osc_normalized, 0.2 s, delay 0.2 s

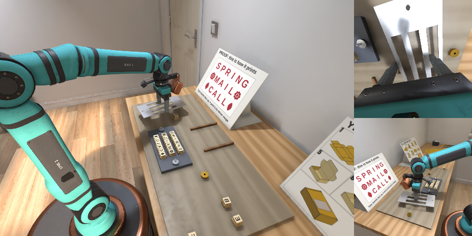R 414 341 894, -1 0 -100, -39 92 1, 83. Camera 424 -503 1419, 6 81 -58, 100 -9 -2

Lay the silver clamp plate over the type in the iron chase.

[0.028, -0.252, 0.001, 0.004, 0.026, 0.380, -0.28]
